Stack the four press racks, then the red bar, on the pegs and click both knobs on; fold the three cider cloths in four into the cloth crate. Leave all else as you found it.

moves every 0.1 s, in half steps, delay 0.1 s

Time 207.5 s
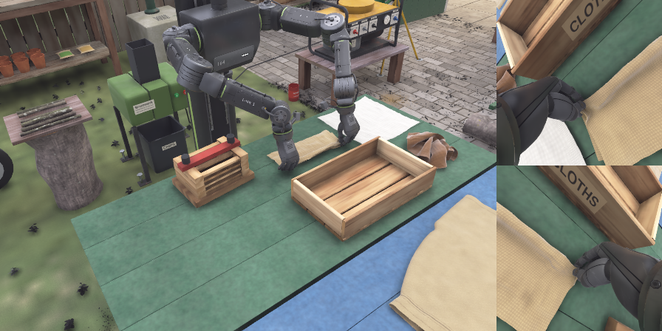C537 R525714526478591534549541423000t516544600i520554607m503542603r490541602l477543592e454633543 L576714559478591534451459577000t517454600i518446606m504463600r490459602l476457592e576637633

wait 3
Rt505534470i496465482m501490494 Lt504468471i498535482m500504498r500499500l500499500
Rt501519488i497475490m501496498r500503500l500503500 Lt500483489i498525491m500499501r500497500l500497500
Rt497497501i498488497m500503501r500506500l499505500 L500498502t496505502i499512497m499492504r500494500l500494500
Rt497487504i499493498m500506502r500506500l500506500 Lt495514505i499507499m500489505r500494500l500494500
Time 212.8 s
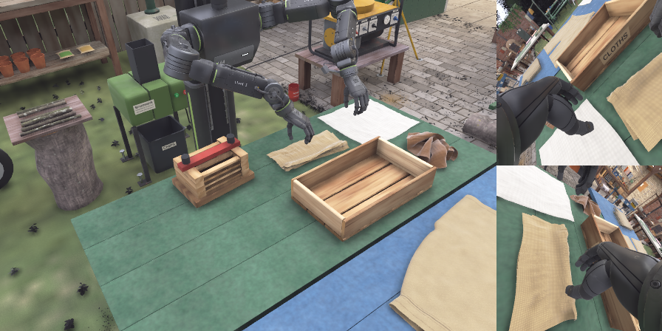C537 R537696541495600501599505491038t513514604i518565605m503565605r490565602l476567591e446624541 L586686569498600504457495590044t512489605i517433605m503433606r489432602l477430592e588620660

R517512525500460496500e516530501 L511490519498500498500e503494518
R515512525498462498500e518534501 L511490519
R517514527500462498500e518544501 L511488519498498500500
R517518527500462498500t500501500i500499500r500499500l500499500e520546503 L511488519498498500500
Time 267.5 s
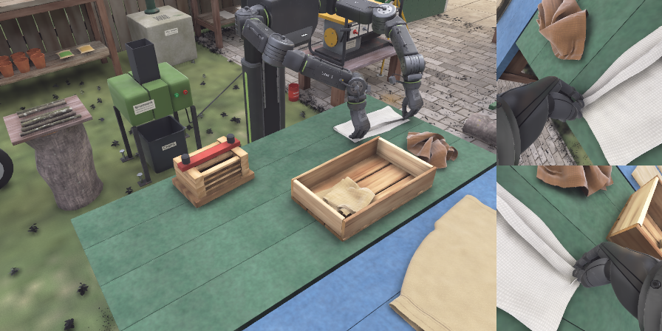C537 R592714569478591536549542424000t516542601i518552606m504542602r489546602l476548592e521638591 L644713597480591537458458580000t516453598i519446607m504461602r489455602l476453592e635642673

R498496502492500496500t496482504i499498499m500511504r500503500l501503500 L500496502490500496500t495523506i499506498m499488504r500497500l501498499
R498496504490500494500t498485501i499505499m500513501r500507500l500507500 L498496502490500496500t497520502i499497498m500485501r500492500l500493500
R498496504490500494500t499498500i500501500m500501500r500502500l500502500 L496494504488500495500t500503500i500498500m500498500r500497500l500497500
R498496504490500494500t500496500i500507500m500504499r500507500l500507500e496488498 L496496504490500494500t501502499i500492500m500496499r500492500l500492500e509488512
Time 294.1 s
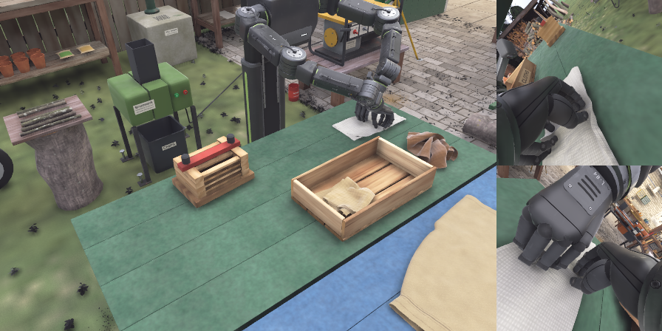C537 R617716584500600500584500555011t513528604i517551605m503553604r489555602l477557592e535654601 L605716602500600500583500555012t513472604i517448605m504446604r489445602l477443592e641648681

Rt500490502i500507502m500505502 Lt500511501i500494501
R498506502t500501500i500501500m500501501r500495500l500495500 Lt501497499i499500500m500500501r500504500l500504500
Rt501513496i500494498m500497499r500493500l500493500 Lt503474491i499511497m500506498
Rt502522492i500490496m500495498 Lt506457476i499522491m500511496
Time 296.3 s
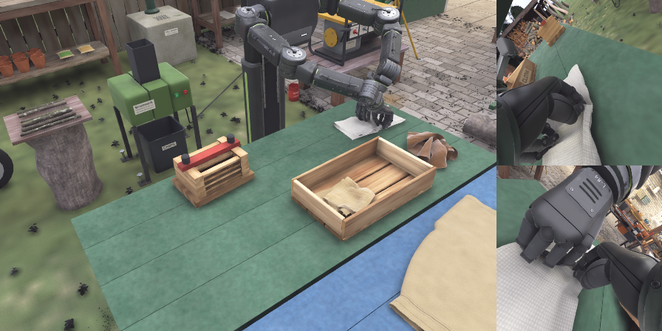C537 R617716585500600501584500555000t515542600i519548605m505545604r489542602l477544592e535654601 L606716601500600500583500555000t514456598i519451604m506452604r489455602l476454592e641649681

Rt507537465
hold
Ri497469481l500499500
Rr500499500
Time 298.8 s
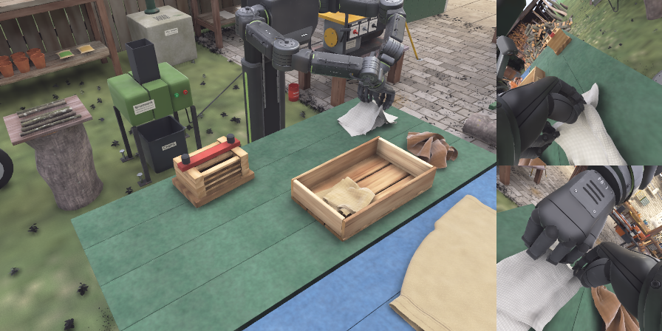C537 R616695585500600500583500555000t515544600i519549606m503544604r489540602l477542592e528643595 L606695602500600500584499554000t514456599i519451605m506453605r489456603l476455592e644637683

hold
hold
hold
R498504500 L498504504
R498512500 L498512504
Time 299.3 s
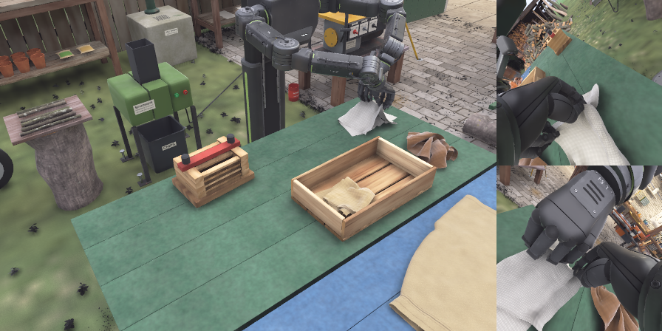C537 R616695585500600500583500555000t515544600i519549606m503544604r489540602l477542592e528643595 L606695602500600500584499554000t514455599i519451605m506453605r489456603l476455592e644637683

R498520500 L498522502
R500526500 L498528502
R500530500 L498532502
R500532500 L500532502
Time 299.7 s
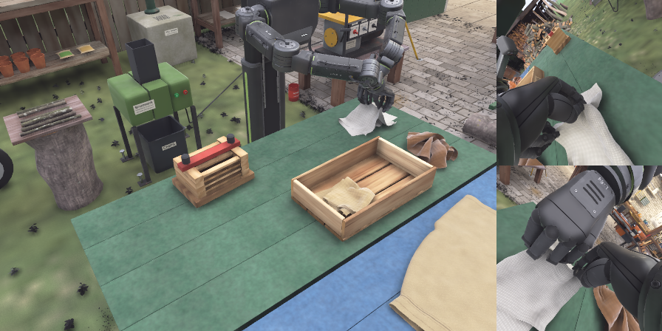C537 R616699585500600500583500555000t515544600i519549606m503544604r489540602l477542592e529645595 L606699602500600500584500554000t514455599i519451605m506453605r489456603l476455592e644639683

R500530500 L500532502
R500530500 L498532502
R498530500 L498530502
R498530500 L498530502m498515491
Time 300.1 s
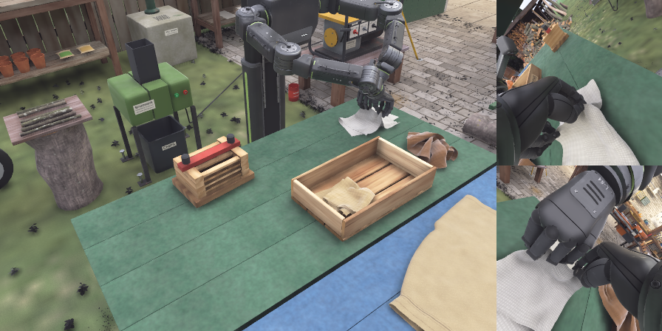C537 R616704585500600500583500555000t515544600i519549606m503544604r489540602l477542592e530648596 L606704602500600500584500554000t514455599i519451605m506453605r489456603l476455592e643642682

R498528500 L498530502e492516492
R500528500 L498530502e492512492
R500526500 L498528502
R500526502 L498528502l500501500
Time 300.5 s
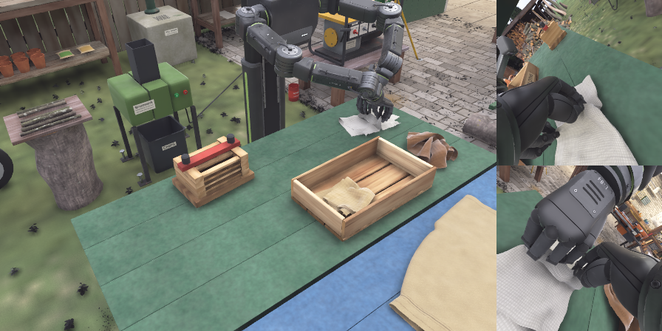C537 R616709585500600500583500555000t515544600i519549606m503544604r489540602l477542592e531651598 L606709602500600501584500554000t514455599i519451605m505453605r489456603l476455592e642644681

R498526500 L498528502
R498524500 L496526502
R498522500 L496522502
R500518500 L498520504
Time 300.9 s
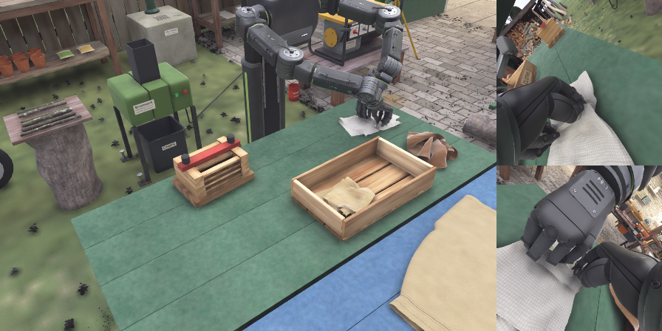C537 R616714585500600500583500555000t515544600i519549606m503544604r489540602l477542592e532653599 L606714602500600500584500554000t514455599i519451605m505453605r489456603l476456592e641647681

R500514502 L498516504
R500510500 L498512504
hold
hold
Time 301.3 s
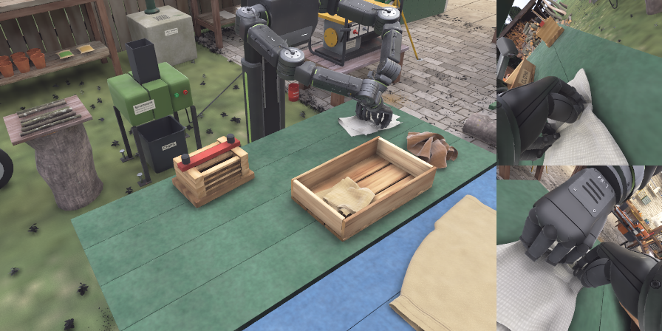C537 R616715585500600500583500555000t515544600i519549606m503544604r489540602l477542592e533655600 L606715602500600500584500554000t514455599i519451605m505453605r489456603l476456592e641648681

L498508502
hold
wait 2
R498500500 L500500500
hold
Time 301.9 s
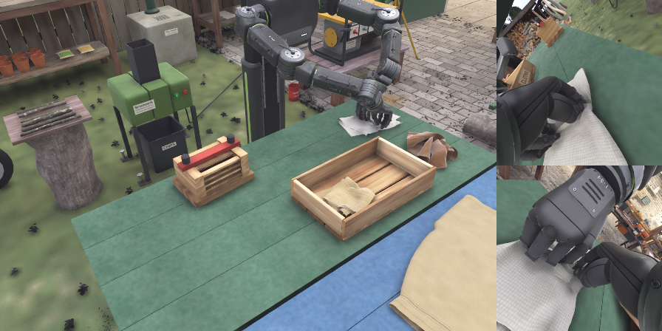C537 R616715585500600500583500555000t515544600i519549606m503544604r489540602l477542592e533655600 L606715601500600500584500554000t514455599i519451605m505453605r489456603l476456592e641648681

hold
hold
R498500502
R498498502 L498498502
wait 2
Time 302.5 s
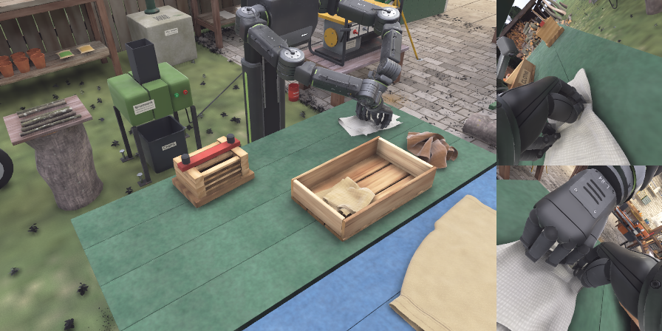C537 R616715585500600500583500555000t515544600i519549606m503544604r489540602l477542592e533654600 L606715601500600500584500554000t514455599i519451605m505453605r489456603l476456592e641648681

hold
hold
R498498502
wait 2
Rt507536466m502487493 Lt508466469
R498502500t504528479i497473486m501491495r500502500l500502500 L498504504t505474481i497524488m499512494r501500500l500498500
R498506500t500506496i498488495m501499499r500506500l499505500 L498510506t501495498i498511496m499504498r501497500l500495500
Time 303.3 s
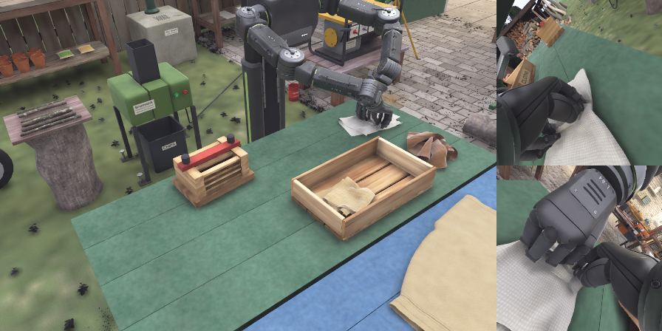C537 R616715585500600500583500555000t515544600i519549606m502543604r489540602l477542592e533654600 L606715601500600500584500554000t514455599i519450605m505452605r489456603l476456592e641648681

Rt498488504i499498499m501505501r500509500l501505500 Lt499513505i498502500m498499500r501495499l501495500
Rt498484504i499500499m502506501r500508500l500507500 Lt499517505i499501500m499498500r500495499l500495500
R500506500t498483504m502505501l500506500 Lt500519506l500497500
Rt499487503 Lt500518504i499501499
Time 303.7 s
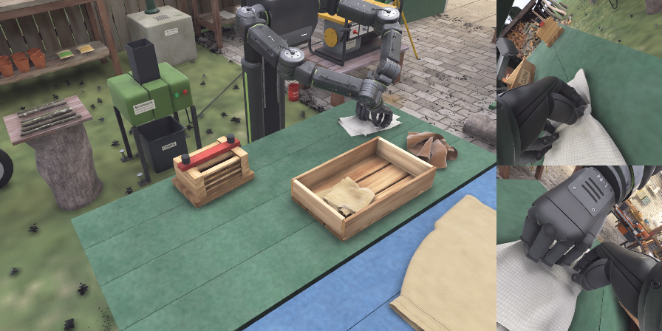C537 R617715585500600500583500555002t513534603i518548605m503549605r489549602l477549592e533655600 L605715602500600500584500554003t512467603i518450606m503452605r490451602l477450592e641649681

R498504500t499489503m500500501 Lt501512502i499501499
Rt499486502i499505500m499503500r500504500l500504500 Lt501512502i499499500m500495501r500498500l500497500
Rt499486502i500504500 L500506502t501511501i500497500m500493501r500497500l500496500
Rt499486501m500503500 Li500496500m500493501
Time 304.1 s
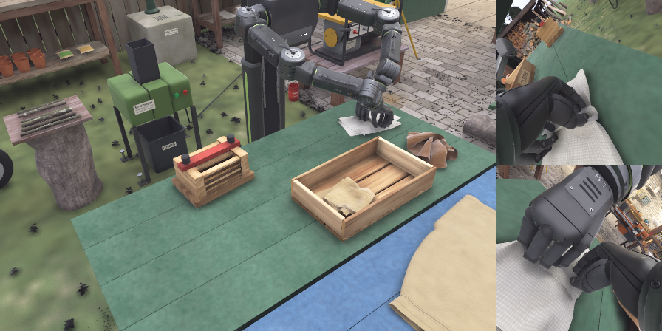C537 R617715584500600500584500555012t513527604i517552605m503551605r489552602l477554592e534655600 L605715602500600500584500554013t512475605i517450605m503450605r489449602l476447592e641649681

Rt498488501 Lm500494501
Rt498487500i500503500m500503500r500503500l500503500 Lt502509500i500494500m500493501r500496500l500497500
Rt498487500i500504500m500504500r500503500l500504500 Lt502510500i500492500m500491501r500496500l501496500
Rt498488500i500504500m500504500r500504500l500504500 Lt503511500i501491500m500491501r500495500l501496500
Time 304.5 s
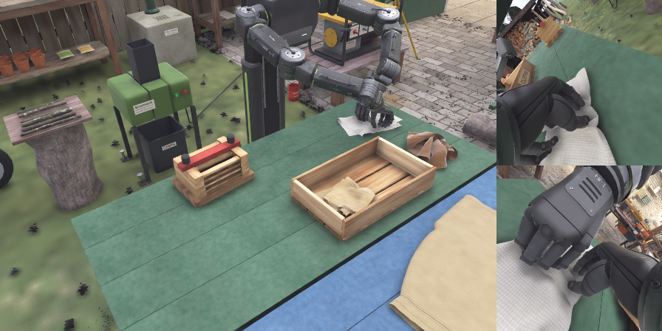C537 R617715585500600500584500555022t513520604i518555605m503555605r489555602l477557592e534655600 L606716602500600500584500554020t512478604i517446604m503445604r489445602l477443592e641649681

Rt498487500i500505500m500505500r500505500l500505500 Lt503513500i501489501m500489501r500495500l500495500
Rt498487500i500505500m500505500r500505500l500505500 Lt503512500i501488501m501488501r500494500l500494500
Rt498486500i500506500m500507500r500506500l500506500 Lt503513500i500488501m501487501r500494500l500494500
R496504502500500500500t498488500m500505500 Li500488500m500489501
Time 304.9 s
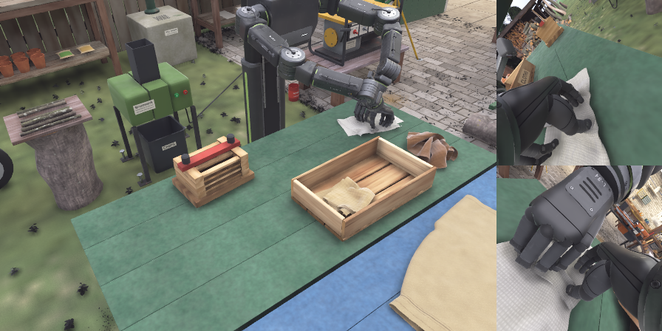C537 R617715585500600500584500555034t513513604i518560605m503560605r489561602l477563592e534655600 L606716602500600500584500554035t512485603i518439604m504436604r489438602l477437592e641649681

Lm500492501
Rt499497501i500499500m500499500r500499500l500499500 Lt501493500i500502500m499500500r500503500l500503500
Rt502522497i500489498m500494499r500494500l500494500 Lt503471493i500517498m500509499
Rt505543486i499478494m500488497 Lt506454479i499528493m500515497
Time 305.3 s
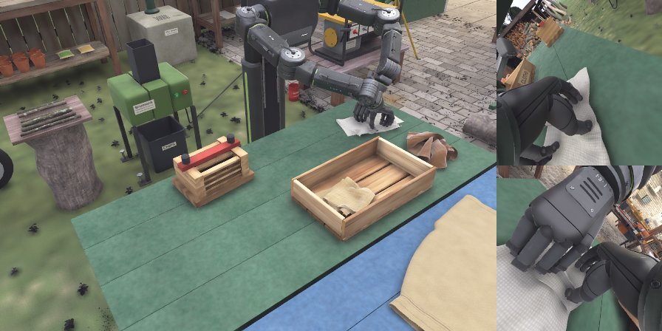C537 R617715585500600499584501555036t512511604i518560605m503561605r489562602l476563592e534654600 L605716602500600500584500554031t513479603i518437604m504434604r489439602l477438592e641649681

Rt508554472i499472489m501484495r500495500 Lt507455472i499529490m500516496r500502500l500502500
R498504502t506538476i499480491r500496500l500496500 Lt504471480m500512497r500504500l500503500
Rt503515490i500491496m500498499r500500501l500500501 Lt502487493i501514496m500504500r500501500l500501500
Rt499490504i498505501m499508502r500506500l500506500 Lt500512506i502501500m500495502r500495500l500495500
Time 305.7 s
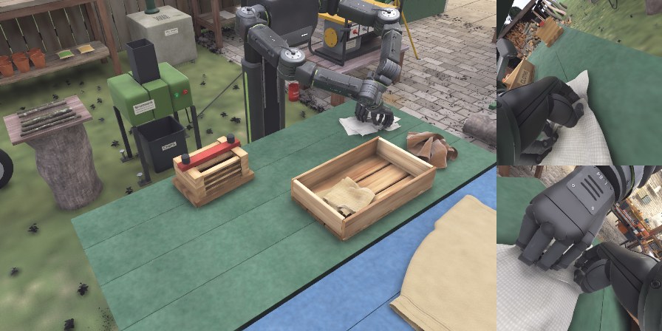C537 R617716584500600500584500555000t514546594i523548602m504552602r489556602l476558592e534655600 L605716602500600500584500554000t514456595i514445604m503445603r489442602l477440592e641649681

Rt499468511i496517503m499514503r500511500l501511500 Lt498530509i502490501m500489502r500491500l500491500
Rt500463511i498519503m500515503 Lt497535508i502487501m500488502
Rt500469506i498519502m500514502 Lt498533505i502485502m500489502
Rt500478502i497514501m500510501 Lt499523500i503488501m500491501
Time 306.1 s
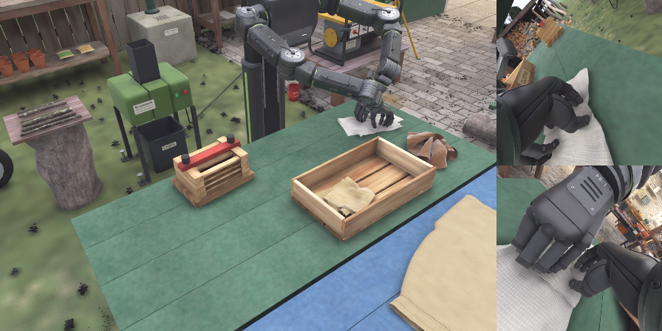C537 R617715585500600500584500555034t513519604i518566605m503565605r489566602l477568592e534655600 L606715602500600500584500554036t512485604i517436605m504435605r489434602l477432592e641649681

Rt500482500i498509500m500507500 Lt500517500i502491501m499493501
Ri499502499 Lt501513499i502492500
Rt500487499i501495500m500502500 Lt502504500i500498500m500498500r500501500l500501500
Rt500515498i501494500m500497499 Lt504476496i499512498m500506499r500505500l500505500
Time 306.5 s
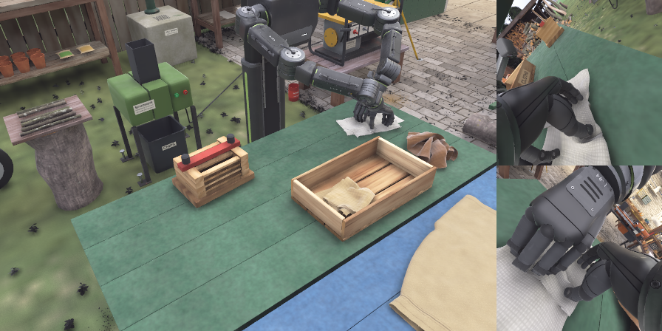C537 R617715585500600499584501555051t513508604i516572605m503571605r489567602l477568592e534655600 L606715602500600500584500554047t510492604i518433605m503431605r489433602l477432592e641649681

Rt503541488i501483499m500489498 Lt506455485i499524494m500513497
Rt506557472i500474494m500483496 Lt508446473i499531490m500517496l500504500
Rt507547471i500474492m500483496r500498500l500498500 Lt505465480i499524491m500516496r500507500l500507500
Rt504523483m500488497r500495500l500496500 Lt503480489i498518494m501511498r500508500l500508500
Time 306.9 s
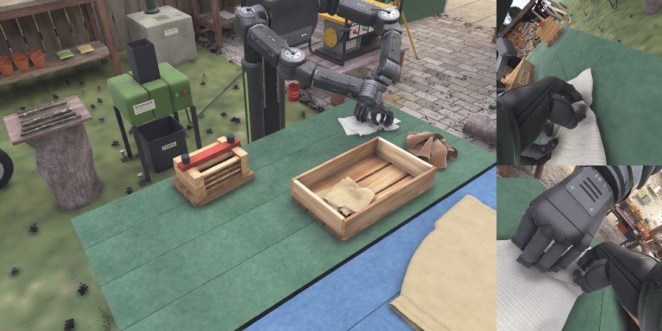C537 R617716584500600500584500555000t516549592i517557604m503559603r489567602l477568592e533655600 L606716602500600500584500554000t515458596i519448603m503444602r489439602l477437592e641649681

Rt501505498i500490497m500495499r500497500l500497500 Lt501494498i498510498m500503500r500503501l500503500
Rt498480511i500502501m500504502r500502500l500503500 Lt499515506i500495501m500492502r500493501l500493500
Rt497462513i500511502m500511502r500507500l500506500 Lt499531508i501484502m500486502r500487500l500486500
Rt497457512i500514502m500512502l500506500 Lt499535507i500481502m500485502r500488500
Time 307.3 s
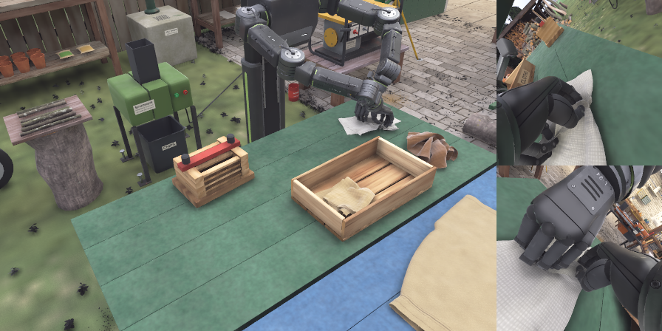C537 R617716584500600500584500555011t515536600i518558604m503561604r489566602l477569592e533655600 L606716602500600500584500554013t513469601i518446604m503440604r489437603l477435592e641649681

Rt498465504i500515501m501512501 Lt499526503i500480501m500486501r500492499
Rt499474500i500511500m501508501 Lt500517500i500484500m500490501
Rt499480498i500505499 Lt500512499i500488499m500493500
Rt499485499i500499500 Li500491500
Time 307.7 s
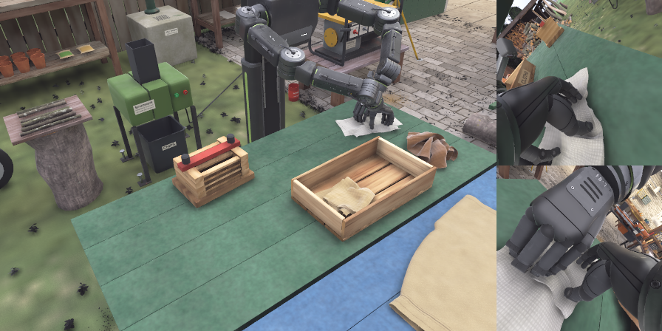C537 R617715585500600499584500555056t513504604i518574605m504572605r489570602l477572592e534655600 L606715602500600500584500554049t512490604i518428605m503428605r489430602l477429592e641649681

Rt500512500i500493500m500498500r500497500l500497500 Lt501510500m500497501
Rt502541494i499482499m499490499 Lt501502501i500500501m500498501r500502500l500501500
Rt505559480i499472495m500484497 Lt502477498i500515500m500506500r500504500l500503500
Rt507552473i499472492m500482496r500497500l500498500 Lt504453486i500528496m500513498
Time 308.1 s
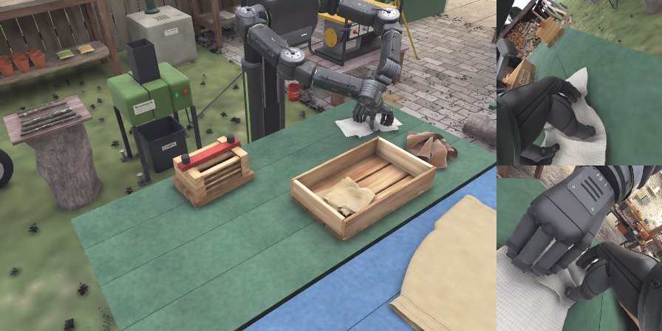C537 R617716585500600500584500555016t514533600i517558604m504564604r489568602l477569592e534655600 L606715602500600500584500554052t512492605i517426605m503428605r489431602l477430592e641649681

Rt504529483i500479492m500484496r500492500l500493500 Lt507444471i499536491m500518496
Rt501510497i500484495m500490499r500487500l500487500 Lt506462477i499530490m500517496r500506500l500506499
Rt500503501i500487497m500492500r500488500l500488500 Lt502488494i500517494m500512498r500511500l500511499
Rt500498504i500490498r500491500l500491499 Lt501497501i501514497m500507500r500512500l500511500
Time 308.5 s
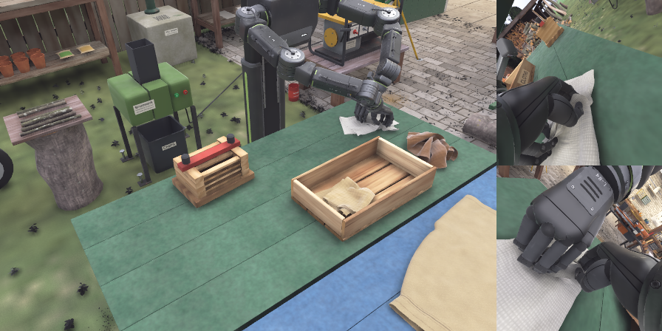C537 R617716584500600500584500555000t515545596i517555605m504556604r489557603l477558592e533655600 L605716602500600500584500554000t514454594i516445603m503443603r489438602l477437592e641649681

Rt499493505i501493499m500495500r500494500l500494499 Lt500503504i501511498m501505500r500509500l500508500
Rt498489506i501496499m500497500r500495499 Lt499508506i500508499m501504500r500506500l500506500
Rt498490505l500497500 Lt498512507i500504500m500502501r500505500l500505500
Rt499492503i500499500r500497500 Lt499511505i500502500r500504500
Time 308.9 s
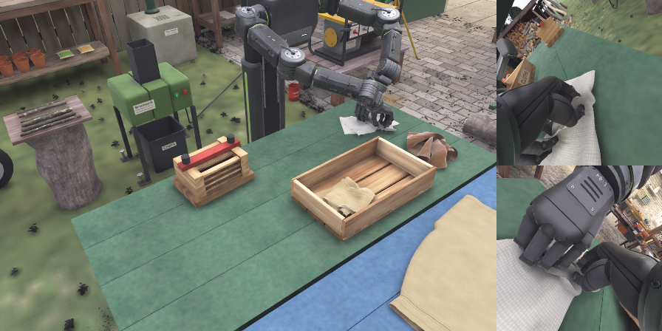C537 R617716584500600500584500555004t514536602i518552604m504553604r489550602l477552591e534655600 L605716602500600500584500554002t514462600i518448604m504446604r489447602l476446592e641649681

Rl500498500 Lt499508503r500504500l500503500
Rt499495502
Rt499495502i500501501 Lt500503502
Rt499495502 Lt500503501i500499501
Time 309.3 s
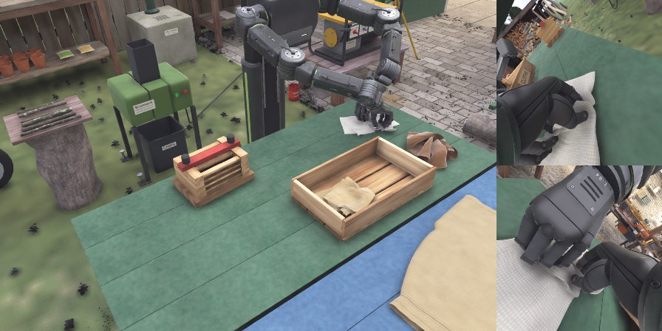C537 R617716585500600500584500555006t513534602i518552605m504553605r489549603l477550591e534655600 L605716602500600500584500554010t513470603i518449604m503447604r489450602l476449592e641649681

R498496500 L500498502t500503501
R498488500i500501500r500499500l500499500 L500490504r500502500l501501500
R498478498m500499501 L500480504
R498466498 L498468506
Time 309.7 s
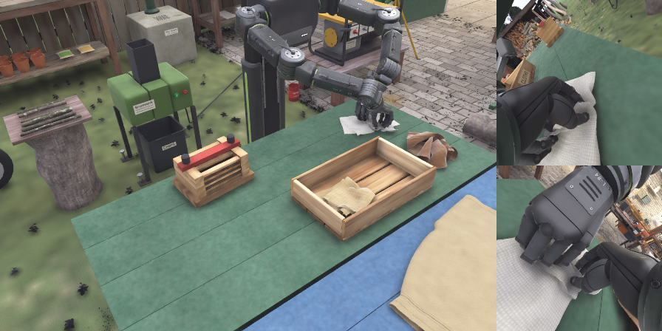C537 R617714584500600500584500555010t513530604i518553605m504552605r489548603l477549591e533654600 L606714602500600501584500554013t513472604i518448605m503446605r489451602l477450592e641648681

R496460500500502500500m500499500 L498460506
R494462502t500496500m500501500r500506500l500506500 L500460508500498500500
R492466500500508500500t500490500i500506500m500507500r500512500l501510500 L504464506500490500500t500503500i500497500m500498500r500496500l499497501
R490468496500516500500t500495500i500503500m500504500r500506500l500506500 L506468506500482500500t500502500i500499500m500499500l500496500
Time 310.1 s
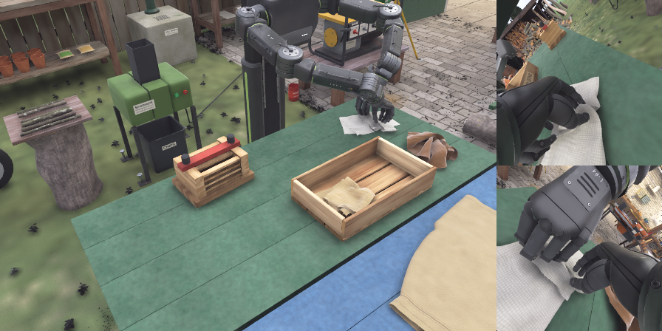C537 R616708584500600500584501553015t512526604i518554605m503553605r489553603l477554591e531651598 L606708603500600500583500556014t513473604i518447605m503446605r489451602l477450592e643644683

R484470493500524500500t500494500i500505500m500506500r500507500l500507500 L510472508500474500500t500508500i500493500m500494500r500490500l499489500e515468519
R478470491500530500500t500498500i500501500m500501500r500501499l500503500 L517472513500468500500t500503500i500497500m500498500r500494500l500494499
R473470489500534498500t500493500i500506500m500506500r500507499l500508500 L523472517500464500500t500508500i500493500m500494500r500491500l500491500
R467472486500536498500t500498500i500501500m500501500r500501500l500502500e445468473 L527472519500462500500t500502500i500499500m500499500r500497500l500497500
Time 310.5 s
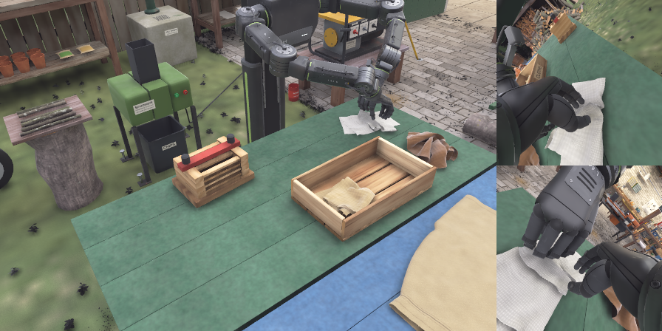C537 R613703582500600500592501539025t512520604i518558605m503558605r489559602l477561592e523647593 L609703605500600500572499569024t513479604i518442605m503442605r489442602l477441592e646638687

R463474486500536500500t500494500i500506500m500506500r500506500l500506500 L529474519500462500500t500507500i500494500m500494500r500493500l500493500
R461476486500536500500t500499500i500501500m500501500r500501500l500501500 L531478520500464500500t500502500i500499500m500499500r500498500l500498500
R463482488500536500500t500495500i500505500m500505500r500505500l500505500 L531482518500464500500t500506500i500494500m500495500r500494500l500494500
R464486490500538500500t500498500i500501500m500501500r501502500l500501500 L531486518500464500500t500502500i500498500m500499500r500498500l500499500e507466518
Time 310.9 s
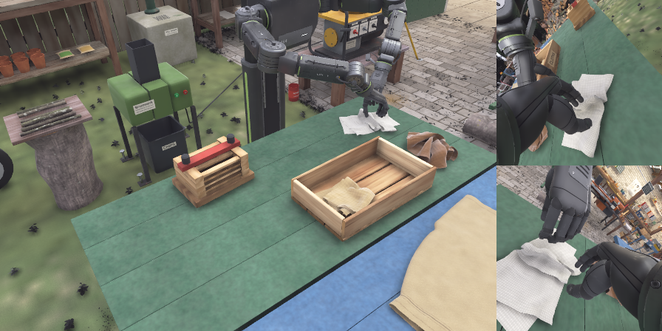C537 R607699579500600499598500518034t512516604i518562605m503563605r489563602l477565592e513641589 L614699608500600500555500584033t513484604i518438605m503438605r489437603l476435592e649632693

R468492494500538500500t500497500i500503500m500503500r501503500l500502500 L527490513502462500500t500503500i500497500m500497500r500497500l500497500
R470494497500536502500t500499500i500501500m500501500r500501500 L523494511502462498500m500499500r500499500l501500500
R472496501502536504500 L520496507504462498500
R472498505502536506500m500499500r500499500 L518498505504464498500t500500501i500501500r500501500
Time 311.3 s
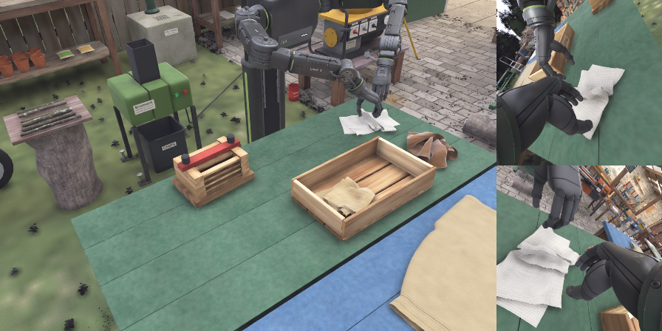C537 R602698578499600500600501496038t512514604i518565605m503565605r489565602l477567592e507636587 L619698610501600502535498594038t513486604i518435605m503435605r489435603l477433592e650625696

R472498507502536506500i500499500 L520498503506464498500i500501500
R471498511502536506500t501501500l500499500e486472499 L520498503506464498500t500499500m500501500
R471498515502536506500t501505500i500498500m500499500 L518498501506462498500l500501500e492482490
R471498517502536506500t500501500i500499500 L518498499506462498500t500499500i500501500l499500500
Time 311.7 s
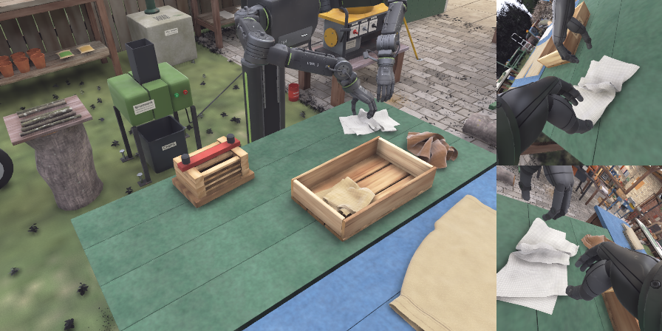C537 R597698579495600501597505474036t513515604i518564605m503564605r490564602l477566592e504632587 L623698610500600505513495599037t513485604i518436605m503436605r489436603l477434592e649623695

R473498519502534506500 L516498497506466498500l500501500
R475500519500530504500 L512500497506470498500
R481500515500524504500 L510500496504476498500
R485498513500518502500 L506498498502482500500
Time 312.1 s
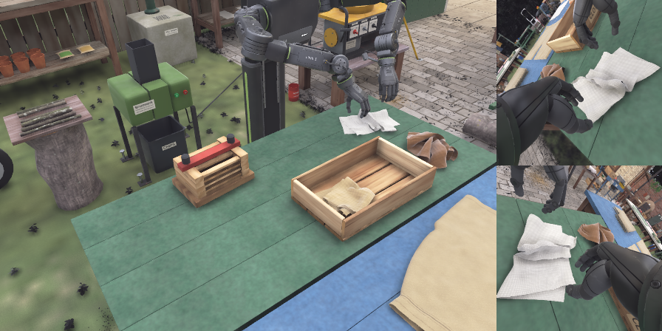C537 R593698582493600503590508457035t512515604i518563605m503563605r490564602l476566592e503629587 L625698609500600509494491599036t513485605i518437605m503436605r489436603l477434592e648621693

L504500500500488500500
L500500502500494500500
hold
R498500502 L498498502
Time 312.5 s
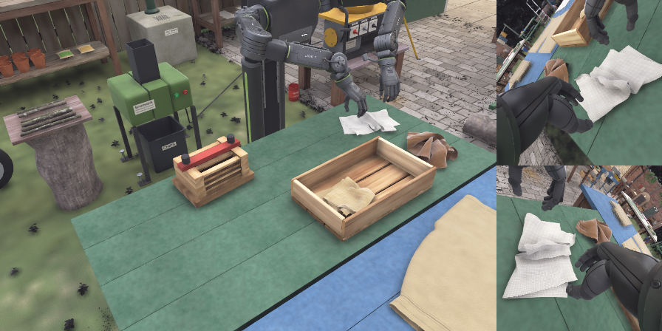C537 R592698583493600503588508453035t512515604i518563605m503563605r490564602l476566592e502629587 L626698609499600509489491599036t513485605i518437605m503436605r489436603l477435592e648621693

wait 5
R500500502
hold
hold
hold
R500498496500506500500r500499500 L503500478498502500500m500501500r500501500
R500500490498512498500l500499500 L506502452496506500500t500499500m501500500l500501500
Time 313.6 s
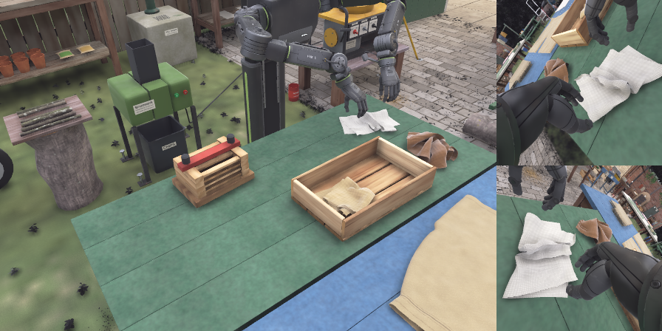C537 R592698583493600503588508452036t512515604i518563605m503563605r490564602l476566592e503629587 L626698608499600509489491599036t513485605i518437605m503436605r489436603l477435592e648621692

R505504484496520494500t501505500i500497500m500498500 L510506424492510500500i500501500m500501500
R507508480494524492500t500501500i500499500m500499500r500499500 L512508406490512500500i500500501m500499500r500501500e467532436
R509510478492528490500t501508499i500496499m500497499 L510510406488512499500i500501500m500501500
R511512479492528492500t500499500i500501500m500501500 L508512412488512497500
